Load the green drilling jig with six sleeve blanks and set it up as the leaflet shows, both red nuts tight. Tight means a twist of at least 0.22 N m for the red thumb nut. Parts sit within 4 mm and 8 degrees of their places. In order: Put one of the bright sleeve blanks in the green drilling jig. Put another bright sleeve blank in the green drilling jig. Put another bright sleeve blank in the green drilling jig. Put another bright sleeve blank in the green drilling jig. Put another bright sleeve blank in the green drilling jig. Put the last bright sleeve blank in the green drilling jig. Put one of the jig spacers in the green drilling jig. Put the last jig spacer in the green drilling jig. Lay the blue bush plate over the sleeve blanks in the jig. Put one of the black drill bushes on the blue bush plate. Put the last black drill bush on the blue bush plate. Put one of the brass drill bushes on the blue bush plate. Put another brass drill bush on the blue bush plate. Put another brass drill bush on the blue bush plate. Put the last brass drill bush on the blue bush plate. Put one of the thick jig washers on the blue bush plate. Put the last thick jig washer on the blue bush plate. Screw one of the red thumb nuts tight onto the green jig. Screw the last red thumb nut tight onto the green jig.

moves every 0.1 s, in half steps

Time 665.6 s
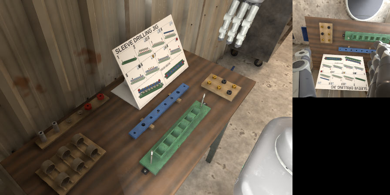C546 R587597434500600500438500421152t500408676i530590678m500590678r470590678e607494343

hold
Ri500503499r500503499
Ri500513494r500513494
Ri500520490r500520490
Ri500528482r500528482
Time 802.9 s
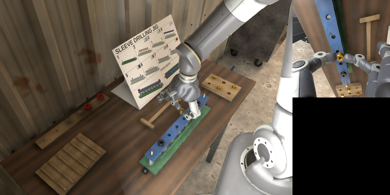C546 R538668395500600501441499581015t500477657i530598675m500516660r470603674e574519352

R445504416498488501500
R448508421498490501500
R455516433498492501500
R472528456498494501500e482508517
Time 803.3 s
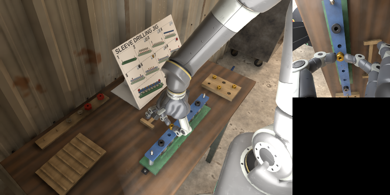C546 R527671379500600501436500576015t500477657i530597675m500516660r470603674e570518347

R487532482e484512531
R497522495
hold
hold
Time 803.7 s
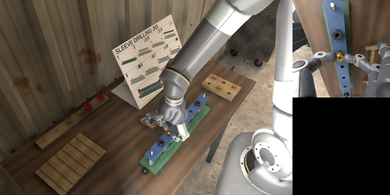C546 R526675377500600500435500576015t500477657i530597675m500516660r470603674e567520351

hold
hold
hold
hold
R503500501
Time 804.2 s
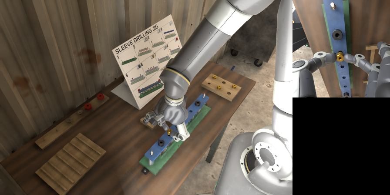C546 R526675377500600500435500576015t500477657i530597675m500516660r470603674e567520351

hold
hold
R500498500
hold
R500502500
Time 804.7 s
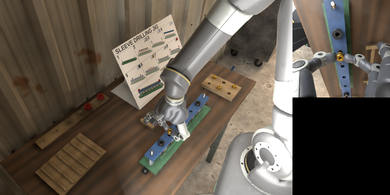C546 R527675378500600500435500576015t500477657i530597675m500516660r470603674e567519351

R498506501
R499510503
R501510502
R500512500
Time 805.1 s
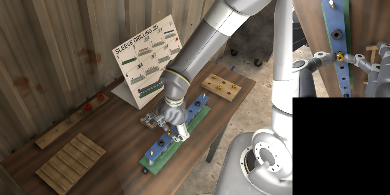C546 R527677378500600500435500576015t500477657i530597675m500516660r470603674e566520353

R500516500
R500514500
hold
hold
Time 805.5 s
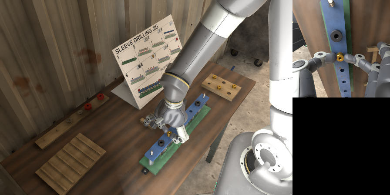C546 R527679378500600500435500576015t500477657i530597675m500516660r470603674e564522355

hold
hold
Rt500502500m500497499r500504498
Rt500501500m500499500r500501500
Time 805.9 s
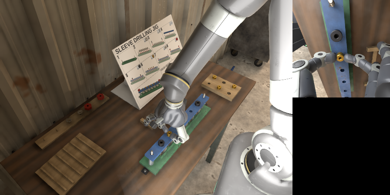C546 R527679378500600500435500576015t500477658i530597675m500516660r470603673e564522355

Rt500498500m500501500
Rt500497500m500503500
Rt500496500m500504500
Rt500493501i500508496m500509500r500507496
